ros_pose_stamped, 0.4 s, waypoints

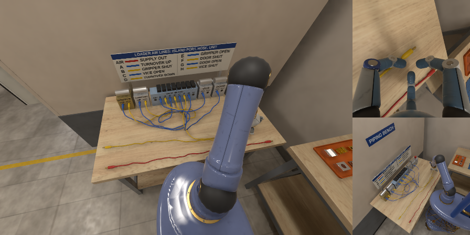R 364 -411 43, 3 -53 -85, -84 -47 27, 24, tips 0 -20 133, 17 10 132, -17 10 132. Base. Head -12 52. Camera 13 136 710, 60 -13 -79, -21 -98 0
pose: {position: {x: 0.3637, y: -0.4113, z: 0.0433}, orientation: {x: 0.845, y: -0.457, z: 0.144, w: 0.237}}
gripper: {position: 0.0239}
thumb: {thumb_x: 0.0000, thumb_y: -0.0201, thumb_z: 0.1327}
index: {index_x: 0.0171, index_y: 0.0099, index_z: 0.1322}
middle: {middle_x: -0.0174, middle_y: 0.0100, middle_z: 0.1325}
base: {forward: 0.0000, left: 0.0000, turn_left: 0.000}
head: {pan: -0.209, tilt: 0.906}

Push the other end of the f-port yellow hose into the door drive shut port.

pose: {position: {x: 0.3766, y: -0.4299, z: 0.0068}, orientation: {x: 0.847, y: -0.453, z: 0.145, w: 0.237}}
gripper: {position: 0.0236}
thumb: {thumb_x: 0.0000, thumb_y: -0.0203, thumb_z: 0.1329}
index: {index_x: 0.0166, index_y: 0.0100, index_z: 0.1323}
middle: {middle_x: -0.0178, middle_y: 0.0098, middle_z: 0.1326}
